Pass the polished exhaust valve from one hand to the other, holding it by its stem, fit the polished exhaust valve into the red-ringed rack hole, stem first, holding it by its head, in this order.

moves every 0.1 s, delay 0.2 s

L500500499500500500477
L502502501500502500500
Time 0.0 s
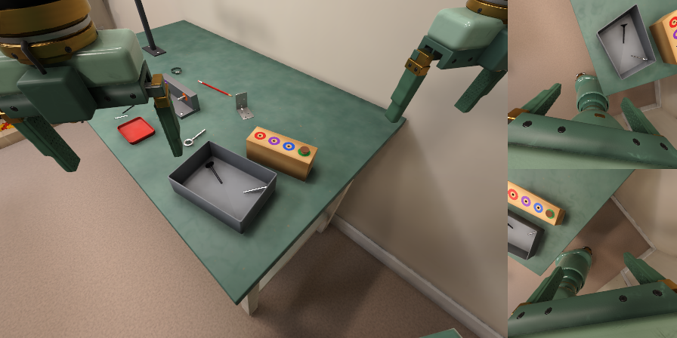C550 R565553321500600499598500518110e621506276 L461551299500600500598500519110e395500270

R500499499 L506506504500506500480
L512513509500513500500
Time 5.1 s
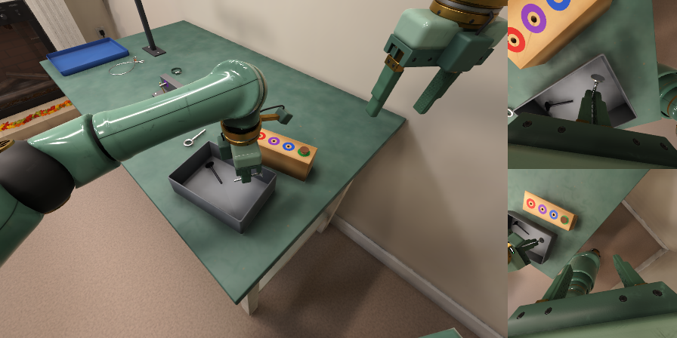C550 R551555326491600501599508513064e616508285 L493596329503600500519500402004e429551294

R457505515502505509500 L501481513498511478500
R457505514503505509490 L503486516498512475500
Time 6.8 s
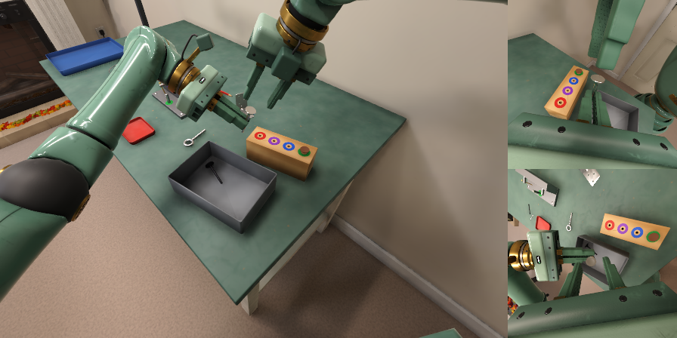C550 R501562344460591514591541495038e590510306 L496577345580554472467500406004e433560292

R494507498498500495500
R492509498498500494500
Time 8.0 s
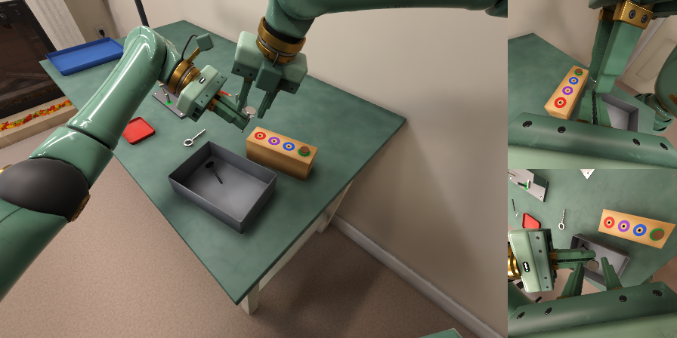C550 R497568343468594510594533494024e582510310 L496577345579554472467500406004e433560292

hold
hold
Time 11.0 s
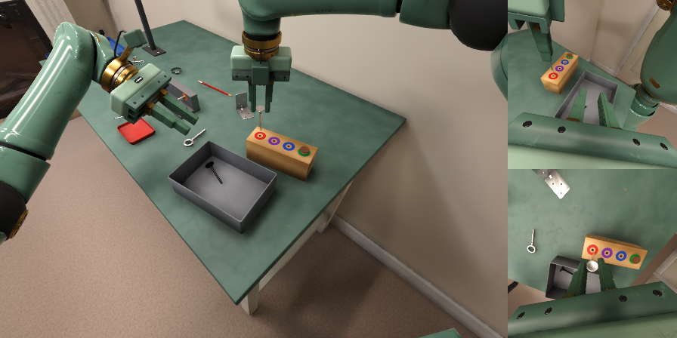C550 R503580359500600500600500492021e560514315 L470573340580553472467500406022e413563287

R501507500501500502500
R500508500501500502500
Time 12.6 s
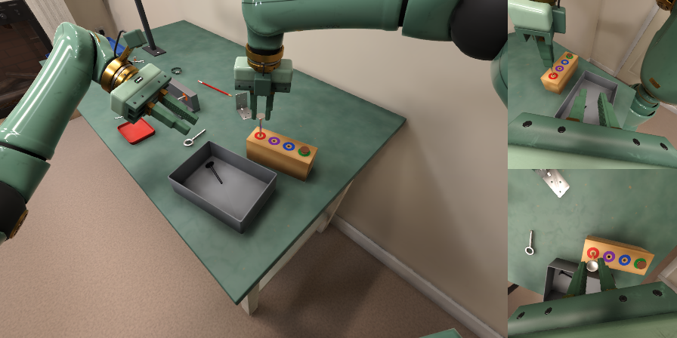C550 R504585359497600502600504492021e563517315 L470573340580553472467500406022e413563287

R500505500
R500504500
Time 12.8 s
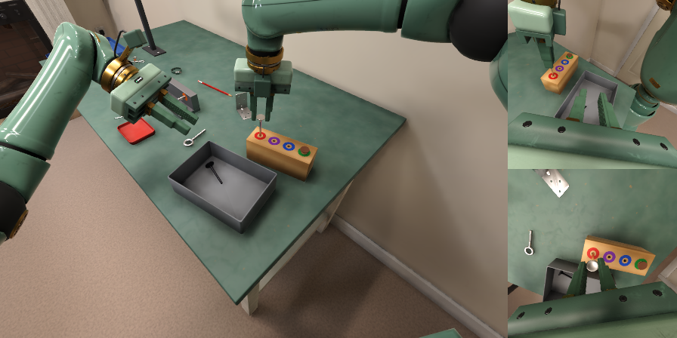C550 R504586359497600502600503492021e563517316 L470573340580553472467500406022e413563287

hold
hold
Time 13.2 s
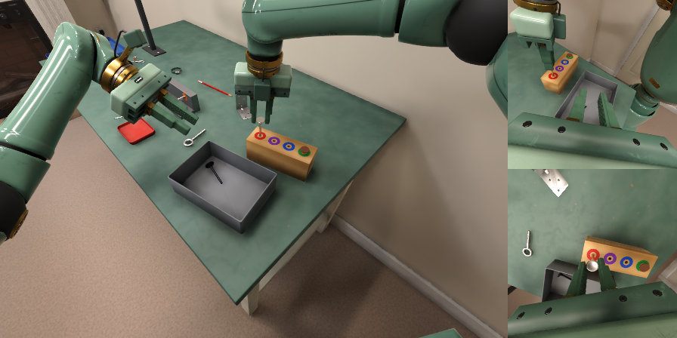C550 R504588359497600502600503492021e563518316 L470573340580553472467500406022e413563287

R500509499
R501515499
R500518500
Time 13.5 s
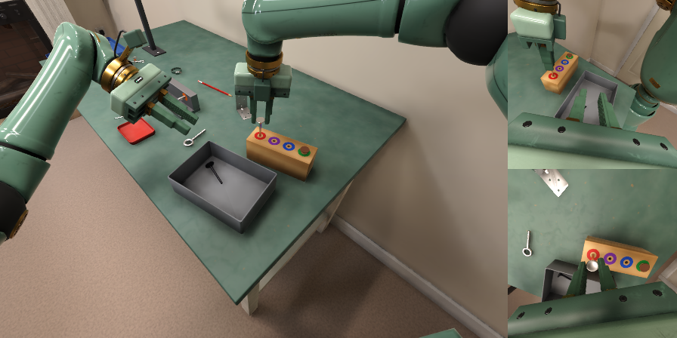C550 R503589359497600502600503492021e563519316 L470573340580553472467500406022e413563287

R500518500
R500516500
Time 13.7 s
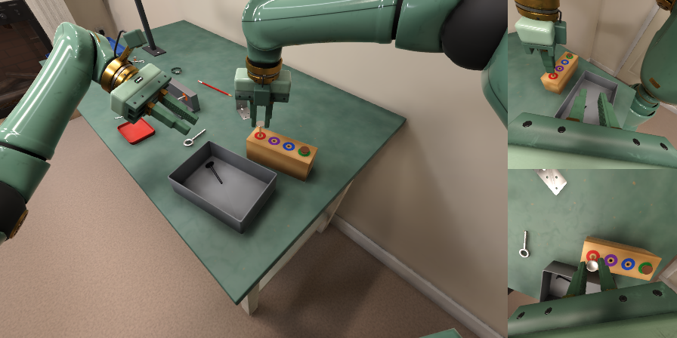C550 R504593359497600502600503492021e563521317 L470573340580553472467500406022e413563287

R500510499
R501505499
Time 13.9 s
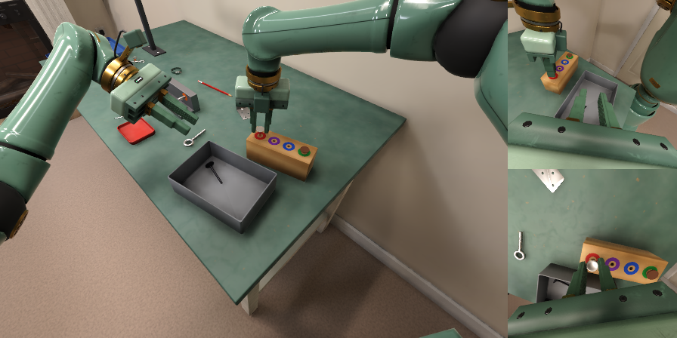C550 R503597359497600502600503492021e562523317 L470573340580553472467500406022e413563287

R500502499
hold
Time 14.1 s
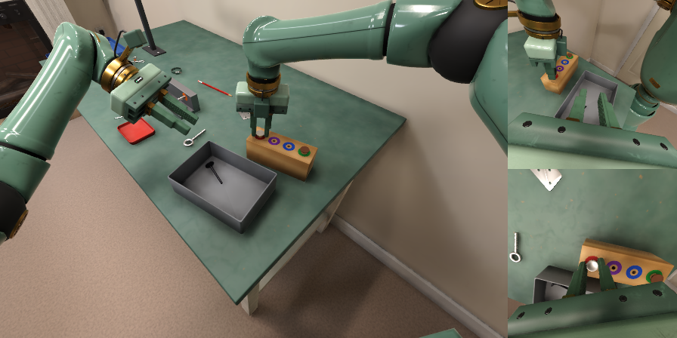C550 R503598359497600502600504492021e562524317 L470573340580553472467500406022e413563287

hold
R500500500
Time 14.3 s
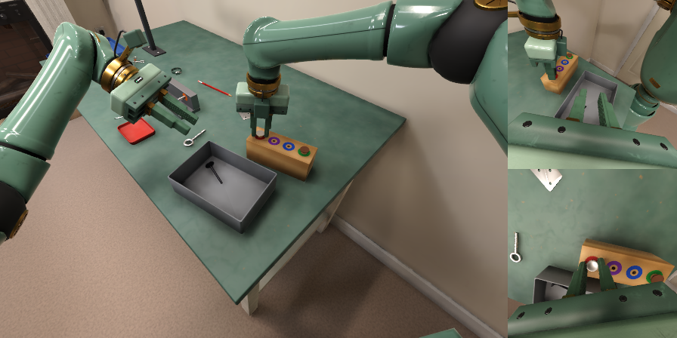C550 R503598359497600502600504492021e562524317 L470573340580553472467500406022e413563287

hold
hold
hold
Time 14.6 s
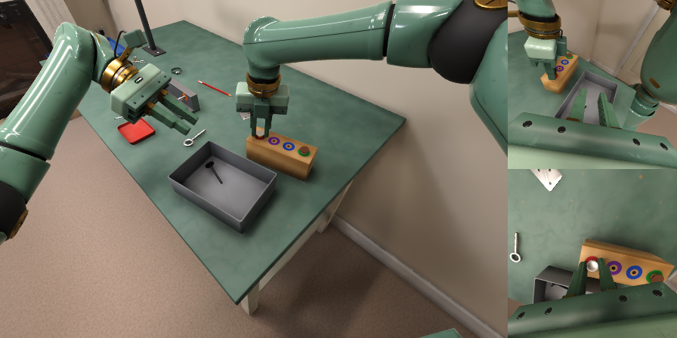C550 R504598359497600502600503492021e562524317 L470573340580553472467500406022e413563287

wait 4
R500499500500500500515
hold
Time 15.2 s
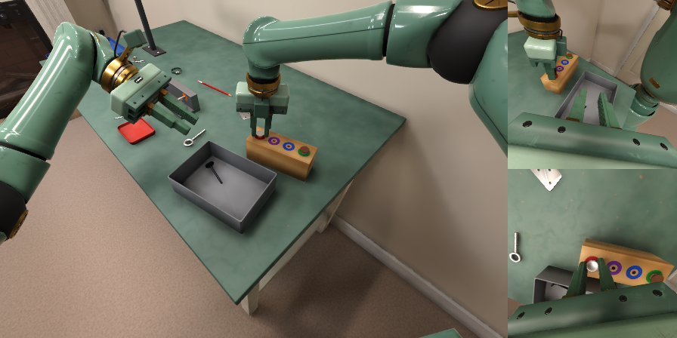C550 R504598359497600502600503492021e562524317 L470573340580553472467500406022e413563287

hold
R500499499
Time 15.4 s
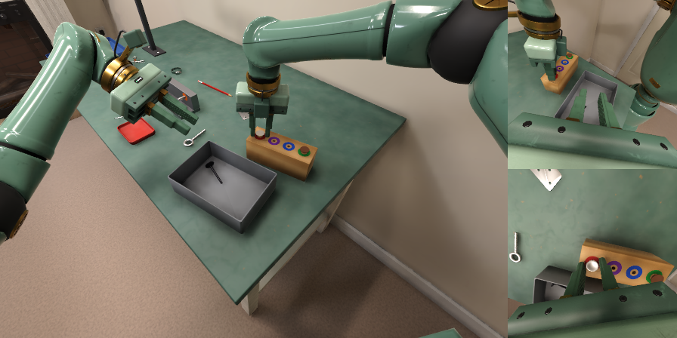C550 R504598359497600501600503492036e562524317 L470573340580553472467500406022e413563287

R500498499500500500511
R501495499
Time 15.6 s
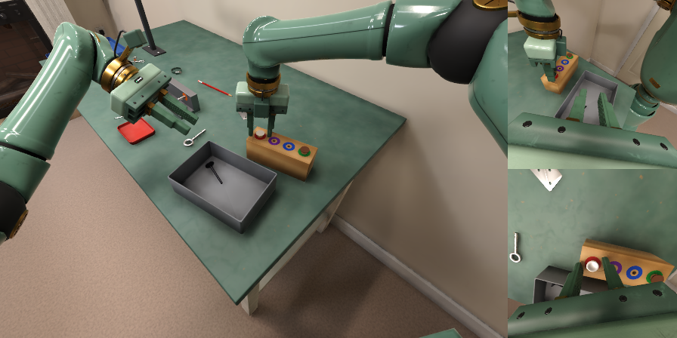C550 R503598359497600501600503492036e562524317 L470573340580553472467500406022e413563287

R501488497500500500503
R504476489
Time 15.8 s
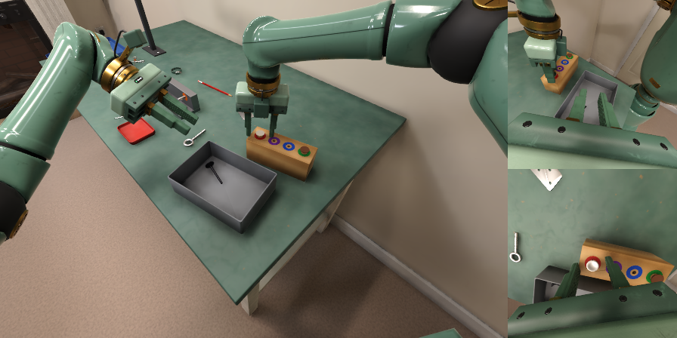C550 R503598359497600501600503492047e562524317 L470573340580553472467500406022e413563287

R508466481
R513460471
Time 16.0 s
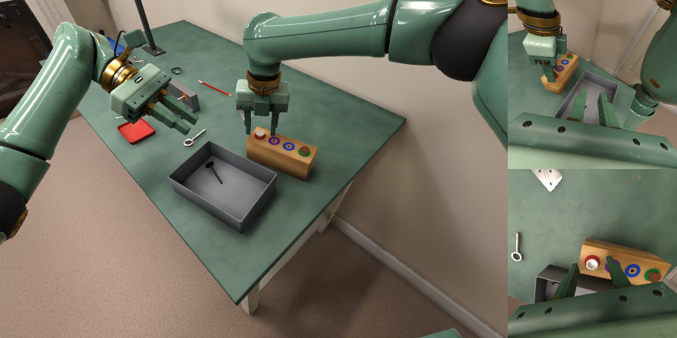C550 R504595358497600501600503492050e564520316 L470573340580553472467500406022e413563287

R516461466
R513471471
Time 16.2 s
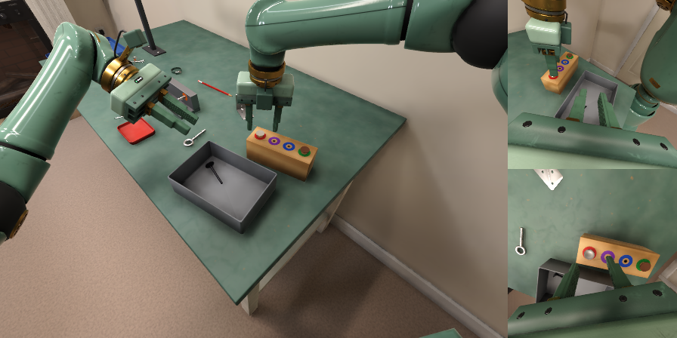C550 R506587354497600502600503492050e570514314 L470573340580553472467500406022e413563287

R508482481
R504491490
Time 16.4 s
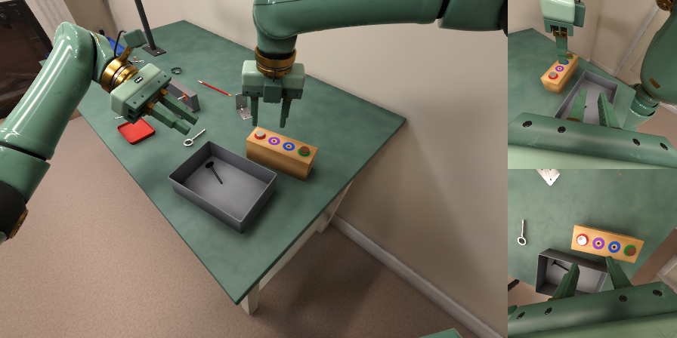C550 R509579347497600503600504492050e575509311 L470573340580553472467500406022e412563287

hold
hold
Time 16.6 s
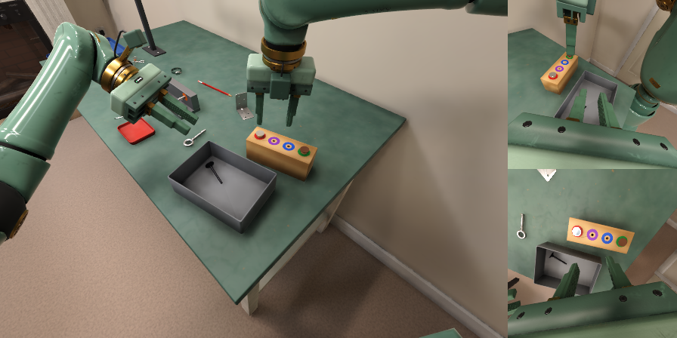C550 R510576344497600502600503493050e577507310 L470573340580553472467500406022e413563287

hold
hold
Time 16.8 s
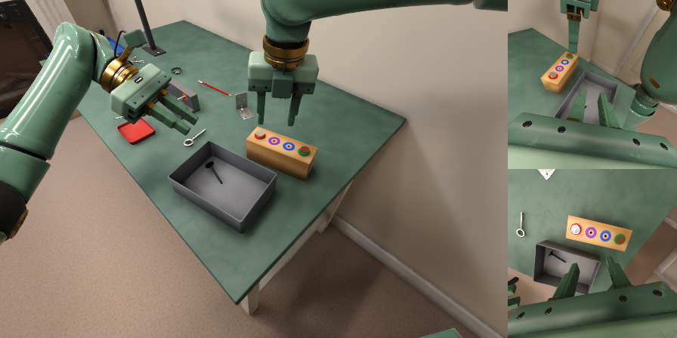C550 R511575343497600502600503492050e577507310 L470573340580553472467500406022e413563287

hold
hold
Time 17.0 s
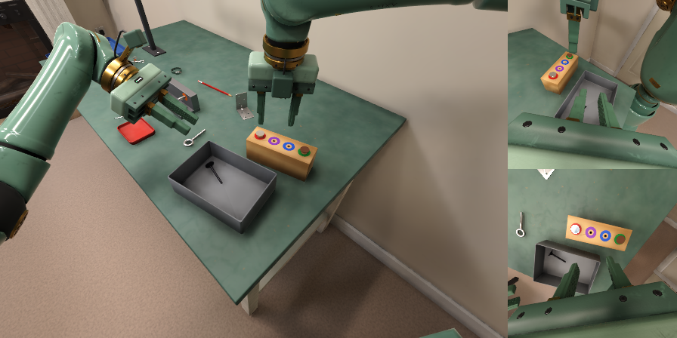C550 R511575343497600502600503492050e577507310 L470573340580553472467500406022e413563287

hold
hold
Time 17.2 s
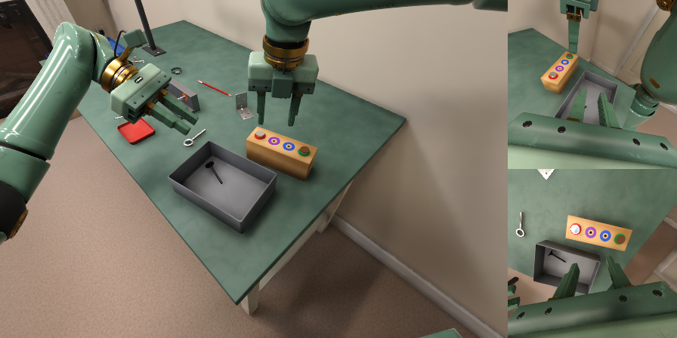C550 R511575343497600502600503492050e577507310 L470573340580553472467500406022e413563287

hold
hold
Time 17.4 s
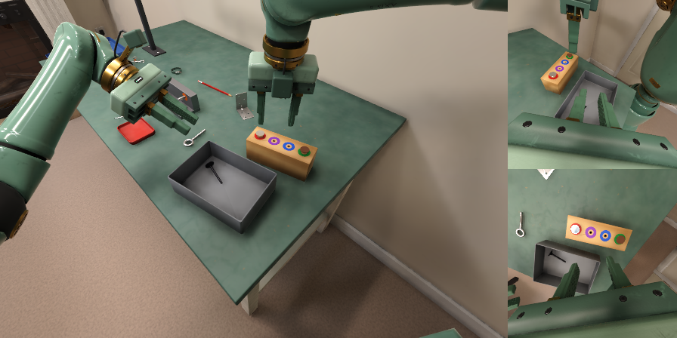C550 R511575343497600502600503492050e577507310 L470573340580553472467500406022e413563287

done
